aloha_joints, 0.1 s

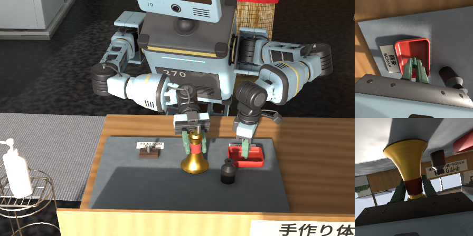R joints 122 0 -91 89 19 -68 82, 633 155 88, 87 35 -34, -37 93 0, 40. L joints 150 48 -114 93 -73 86 125, 557 301 52, -1 0 -100, 99 -11 -1, 10. Torso joints 295. Base. Camera 1740 388 933, -81 -21 -54, -26 97 0
[2.620, 0.831, -1.984, 1.616, -1.268, 1.497, 2.175, 0.09, 2.124, 0.008, -1.584, 1.556, 0.332, -1.187, 1.440, 0.36, 0.295, 0.000, 0.000, 0.000]

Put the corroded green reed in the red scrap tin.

[2.614, 0.833, -1.986, 1.619, -1.273, 1.491, 2.176, 0.20, 2.122, 0.006, -1.586, 1.552, 0.332, -1.186, 1.440, 0.24, 0.295, 0.000, 0.000, 0.000]
